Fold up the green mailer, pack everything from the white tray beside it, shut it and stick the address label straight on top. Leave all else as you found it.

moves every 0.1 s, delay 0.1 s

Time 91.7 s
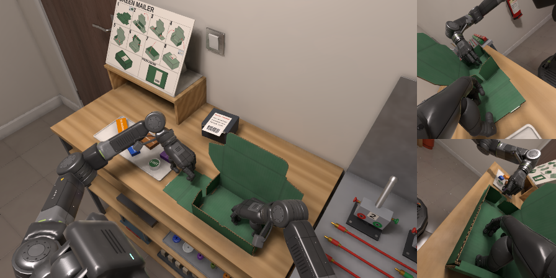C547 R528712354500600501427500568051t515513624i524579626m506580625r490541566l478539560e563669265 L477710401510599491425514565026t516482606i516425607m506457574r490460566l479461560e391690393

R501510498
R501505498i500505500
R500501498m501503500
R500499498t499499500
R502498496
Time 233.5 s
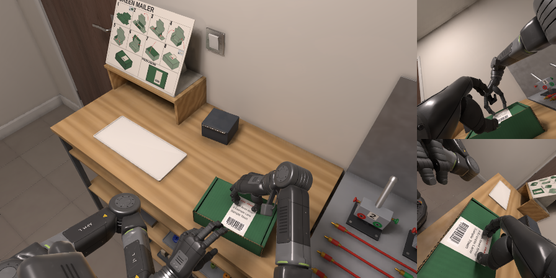C547 R528695366500600499417501555042t515519624i523574625m506577627r490540566l479539559e535663281 L505683330566545560475588460062t515492624i523415625m506414626r490460566l479461559e433701360

R500509500m500497499
hold
R502501498
R501495497m500498500
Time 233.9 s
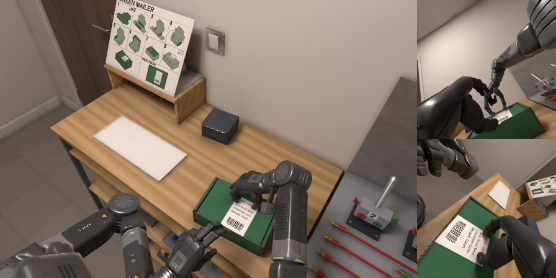C547 R528696367500600500417500555040t514519624i523574625m506575625r490540566l479539559e533663283 L504682330566545560476589460062t515492624i523415625m506414626r490460566l479461559e433701360

R494494486t501500500e513497484
R485494473e527500468
R480496466m500500501e529503463
R482499469m500501500e522505469
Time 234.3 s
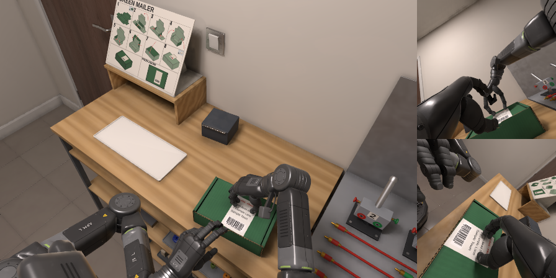C547 R525694361501600499417501555039t515519624i523574625m506573625r490540566l479539559e537663278 L505683330566545559475588460062t515492624i523415625m506414626r490460566l479461559e433701360

R488504480
R493510491
R497511498
R499507500
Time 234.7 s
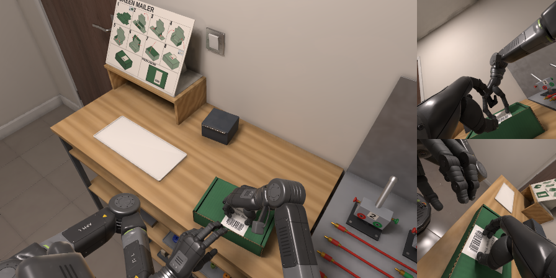C547 R521696354501600500417501555039t515519624i523573625m506573624r490540566l479539559e544665269 L505682330566545560475588460062t515492624i523415625m506414626r490460566l479461559e433701360

R500502499i501501500m500501501
R500496499
R495494492
R488494481500500500500m500501501
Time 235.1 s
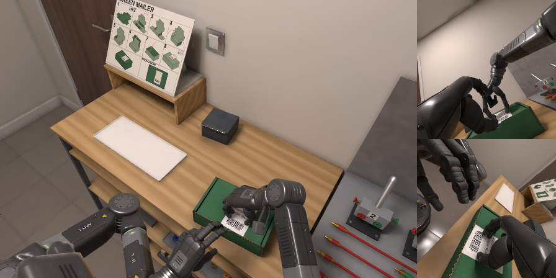C547 R522696354501600499417501555040t515519624i524574625m506574625r490540566l479539559e544665269 L505683330566545560475588460062t515492624i523415625m506414626r490460566l479461559e433701360

R487499479
R492507486
R497510496
R499507501m500499499
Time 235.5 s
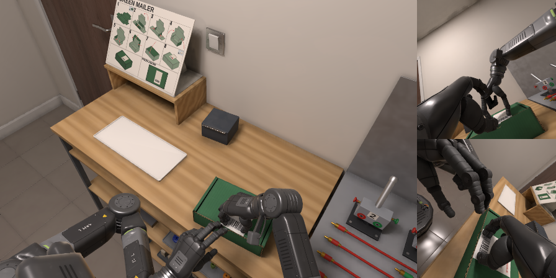C547 R518696348501600500417500556040t515519624i524574625m506574625r490540566l479539559e547666263 L505682330566545560475589460062t515492624i523415625m506414626r490460566l479461559e433701360

R500502500
R500496500m500501501e499495502
R500494500
R500494500
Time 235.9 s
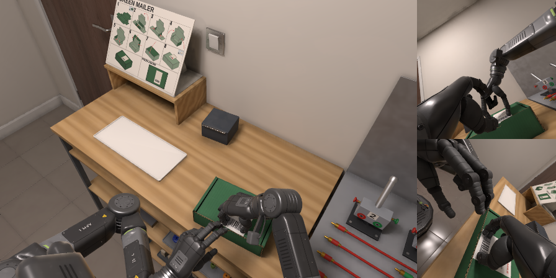C547 R518696348501600499417501555040t515519624i524574625m506574625r490540566l479539559e547666263 L505683330566545560475588460062t515492624i523415625m506414626r490460566l479461559e433701360

hold
hold
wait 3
R498499500
hold
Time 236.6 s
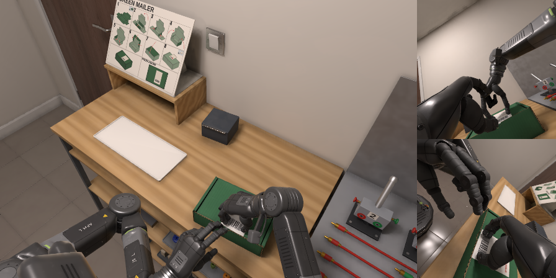C547 R518695348501600499417501556040t515519624i524574625m506575626r490540566l479539559e547665263 L505682330566545560475588460062t515492624i523415625m506414626r490460566l479461559e434701360

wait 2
R507482495500501500500t500496500i500504500m500504499
R516467489500503500500t500490500i500510500m500509499
R528460481500508500500t500489500i500511500m500510500
R535468475500513500500e509485472
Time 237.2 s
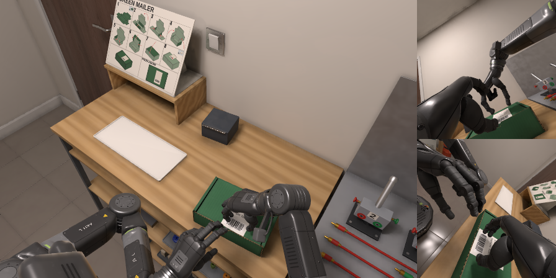C547 R522687346501600500418501558052t515513624i524581625m506581625r490540566l479539559e547662262 L505683330566545560475588460062t515492624i523415625m506414626r490460566l479461559e434701360

R541475471500517500500e511489464
R544480468500520500500e511491461
R544483468500521500500e510497462
R543484469500521500500e507496462
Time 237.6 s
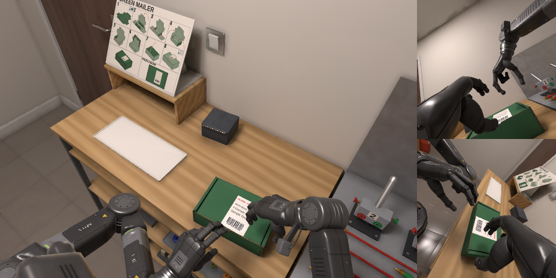C547 R538679335500600500433500575063t515508624i524586625m506585625r490540566l479539559e551658250 L505682330566545560475588460062t515492624i523415625m506414626r490460566l479461559e433701360

R544484469500521500500
R540484471500520500500
R527489479500513500500
hold
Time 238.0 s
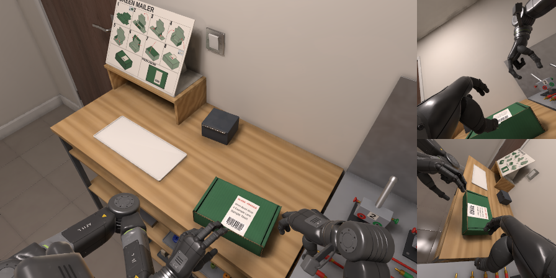C547 R555673324500600500456500590063t515508624i524586625m506585625r490540566l479539559e554656236 L505682330566545560475588460062t515492624i523415625m506414626r490460566l479461559e433701360

hold
hold
hold
hold
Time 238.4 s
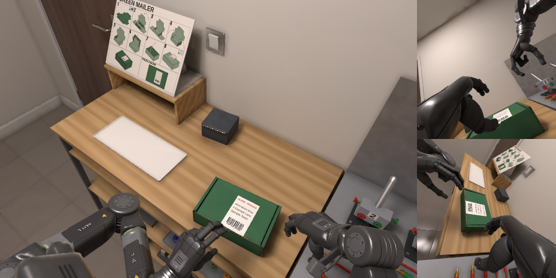C547 R556673323500600500457500590063t515508624i524586625m506585625r490540566l479539559e554656234 L505683330566545560475588460062t515492624i523415625m506414626r490460566l479461559e433701360

hold
hold
hold
hold
R498498499
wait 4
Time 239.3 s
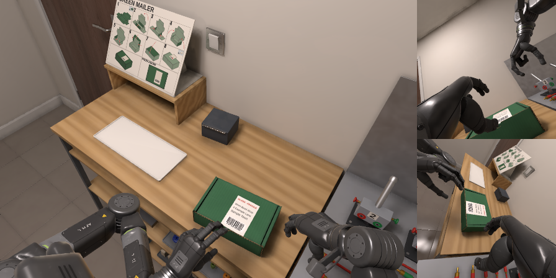C547 R556673322500600500457500590063t515508624i524586625m506585625r490540566l479539559e554656234 L505683330566545560475588460062t515492624i523415625m506414626r490460566l479461559e433701360

hold
hold
hold
hold
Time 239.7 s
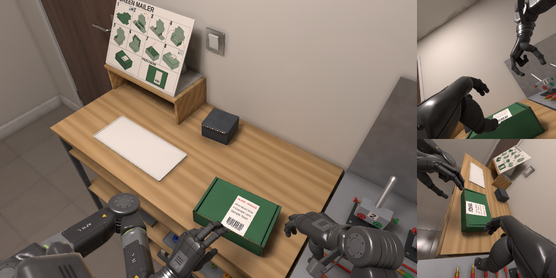C547 R556673323500600500457500590063t515508624i524586625m506585625r490540566l479539559e554656234 L505683330566545560475588460062t515492624i523415625m506414626r490460566l479461559e433701360

hold
hold
hold
hold
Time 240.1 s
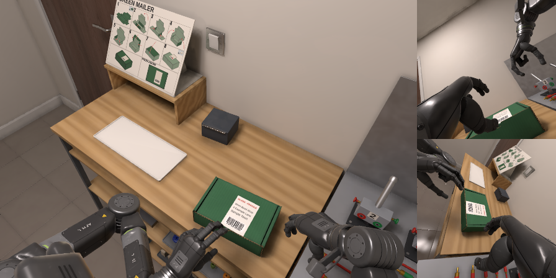C547 R556673323500600500457500590063t515508624i524586625m506585625r490540566l479539559e554656234 L505683330566545560475588460062t515492624i523415625m506414626r490460566l479461559e433701360

done
